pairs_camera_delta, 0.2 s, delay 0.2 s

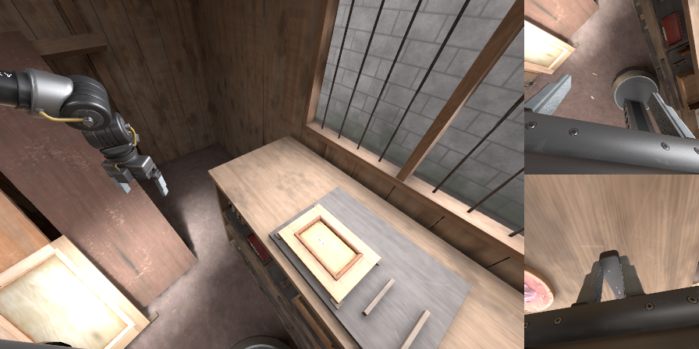R 673 673 300, -7 63 77, -81 42 -42, 25. L -356 47 601, 0 71 70, 100 6 -6, 110. Base. Camera 757, 0 -71 -70

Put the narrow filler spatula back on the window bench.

R: position x=+39 y=+58 z=-21 rotation rx=+1.7 ry=-0.7 rz=+0.7 grip=-25 | L: position x=+0 y=+0 z=+0 | base forward=+0 left=+0 turn_left=+0.0
